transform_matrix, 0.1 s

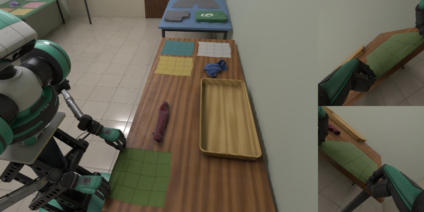R 324 -121 796, 37 5 -93, 92 10 38, 0, tips 16 45 122, 21 56 126, 4 55 124, -12 52 122, -28 53 109. L 326 103 796, 38 -3 -93, -92 9 -38, 0, tips 16 -46 121, 23 -55 126, 4 -53 124, -12 -50 122, -28 -52 110. Base. Camera 654 -532 1680, -14 74 -66, 99 15 -3
right matrix: -0.115 0.920 0.374 0.324 0.993 0.103 0.051 -0.121 0.009 0.377 -0.926 0.796; gripper: 0.000; thumb: 0.016 0.045 0.122; index: 0.021 0.056 0.126; middle: 0.004 0.055 0.124; ring: -0.012 0.052 0.122; little: -0.028 0.053 0.109
left matrix: -0.096 -0.922 0.375 0.326 -0.995 0.092 -0.030 0.103 -0.007 -0.377 -0.926 0.796; gripper: 0.000; thumb: 0.016 -0.046 0.121; index: 0.023 -0.055 0.126; middle: 0.004 -0.053 0.124; ring: -0.012 -0.050 0.122; little: -0.028 -0.052 0.110
base: 0.000 0.000 0.000

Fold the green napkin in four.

right matrix: -0.114 0.927 0.357 0.328 0.993 0.104 0.047 -0.122 0.007 0.360 -0.933 0.803; thumb: 0.016 0.050 0.121; index: 0.020 0.049 0.123; middle: 0.004 0.054 0.124; ring: -0.012 0.051 0.122
left matrix: -0.096 -0.929 0.356 0.329 -0.995 0.090 -0.033 0.102 -0.001 -0.358 -0.934 0.804; thumb: 0.017 -0.062 0.113; index: 0.020 -0.041 0.120; middle: 0.004 -0.049 0.122
